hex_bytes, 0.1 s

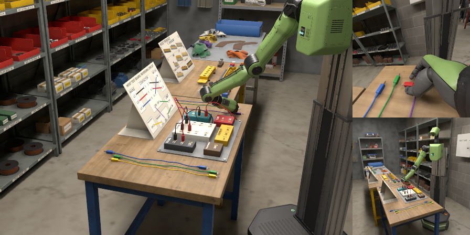R 321 856 2105, 26 70 66, 94 -1 -35, 13, tips 15 27 124, 15 67 126, 7 43 74, -10 40 66. Base. Camera 1676, 0 40 92, 100 -1 0

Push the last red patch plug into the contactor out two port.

7EE80481980E7F37FFDEC800800800800800800800800800800800800800800800
